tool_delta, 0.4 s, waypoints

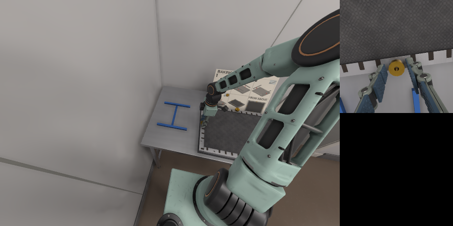R 223 629 419, 1 100 0, -10 0 -100, 39. Base. Head 12 52. Camera 715, 0 79 62, 100 0 0

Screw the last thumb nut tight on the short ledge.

R501500500500500442500 B500500500
